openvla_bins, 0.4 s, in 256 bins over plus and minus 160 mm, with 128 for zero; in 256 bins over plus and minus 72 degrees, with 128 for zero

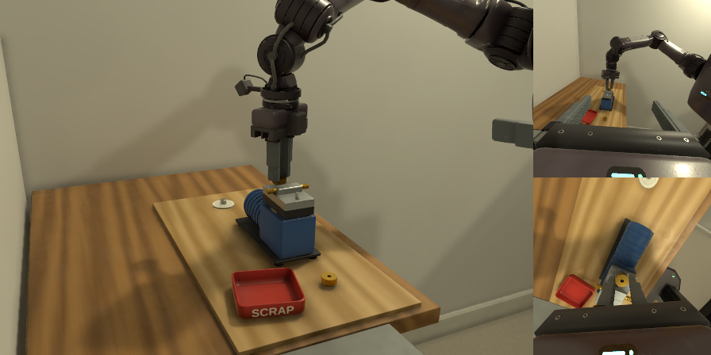R 23 -10 893, -1 95 33, 58 -26 77, 24. L 274 -55 473, -41 -20 89, 91 -20 37, 110. Base. Camera 434, 1 -95 -33

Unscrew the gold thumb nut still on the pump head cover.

128 128 128 129 42 99 40 128 128 128 128 128 128 255 128 128 128
